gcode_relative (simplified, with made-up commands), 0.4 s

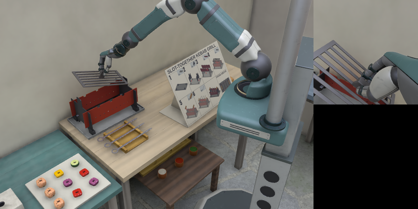R 754 70 253, 17 32 -93, 93 -36 5, 6, tips 14 34 124, 22 54 125, 4 55 125. Base. Camera -146 1130 1042, 40 -70 -59, -88 -48 -2

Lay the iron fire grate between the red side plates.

G91 G1 X-0.4 Y0.1 Z-26.0 A0.0 B0.0 C0.0 S0.0
